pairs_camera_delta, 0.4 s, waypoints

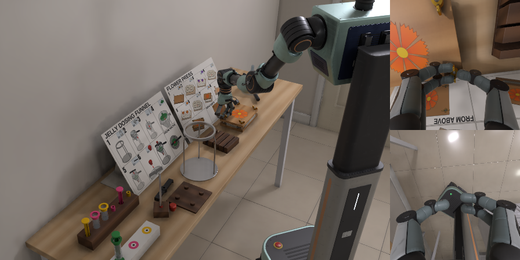R 891 -83 2149, -3 83 56, 85 32 -42, 19, tips 0 -18 129, 12 17 130, -12 18 131. L 149 -66 2214, -1 83 55, -71 39 -59, 3, tips 0 12 129, 12 -10 130, -12 -7 130. Base. Camera 1229, 1 -83 -56

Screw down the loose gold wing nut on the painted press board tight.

R: position x=+0 y=+0 z=+0 rotation rx=+0.0 ry=+0.0 rz=-0.1 thumb thumb_x=+0 thumb_y=+0 thumb_z=+0 index index_x=+0 index_y=+0 index_z=+0 middle middle_x=+0 middle_y=+0 middle_z=+0 | L: position x=-1 y=+0 z=+1 rotation rx=-0.6 ry=+43.8 rz=+29.3 grip=-3 thumb thumb_x=+0 thumb_y=-9 thumb_z=-4 index index_x=+0 index_y=+8 index_z=-5 middle middle_x=+0 middle_y=+7 middle_z=-4
